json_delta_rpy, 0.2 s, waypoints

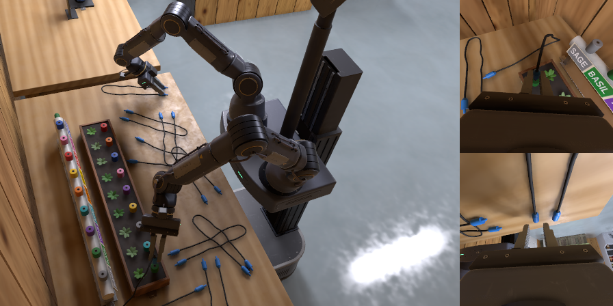R 305 -466 40, -61 21 -76, -33 -94 0, 28. L 579 291 106, 39 67 -63, 87 -50 0, 13. Base. Camera 767 863 1326, -35 -54 -76, -90 41 13

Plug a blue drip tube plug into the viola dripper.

{"right": {"position": {"x": -0.4, "y": -0.6, "z": -18.0}, "rotation": {"roll": 0.0, "pitch": -0.1, "yaw": 0.0}}, "left": {"position": {"x": -0.1, "y": 0.8, "z": -11.7}, "rotation": {"roll": 0.1, "pitch": 0.0, "yaw": -0.1}, "grip": 0.00}, "base": {"forward": -0.1, "left": 0.1, "turn_left": 0.0}}
